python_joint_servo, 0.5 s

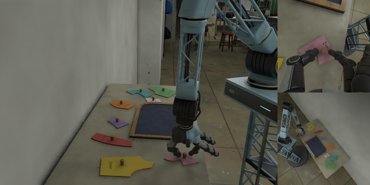R joints -13 44 -3 137 139 -21 69, 409 -14 35, -22 -32 -92, -94 31 12, 30, tips 0 -28 176, 30 125 157, 0 25 178, -30 125 157. Torso joints 580. Camera 941 917 681, -31 -89 -34, -95 32 1
arm.servo_j([-0.228, 0.763, -0.052, 2.384, 2.424, -0.375, 1.201])
arm.gripper.move(0.030)
arm.move_thumb(0.000, -0.028, 0.176)
arm.move_index(0.030, 0.125, 0.157)
arm.move_middle(0.000, 0.025, 0.178)
arm.move_ring(-0.030, 0.125, 0.157)
torso.move(0.580)

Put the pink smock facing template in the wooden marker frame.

arm.servo_j([-0.225, 0.764, -0.050, 2.382, 2.429, -0.376, 1.203])
arm.gripper.move(0.020)
arm.move_thumb(0.000, -0.023, 0.176)
arm.move_index(0.030, 0.125, 0.156)
arm.move_middle(0.000, 0.020, 0.178)
arm.move_ring(-0.030, 0.125, 0.156)
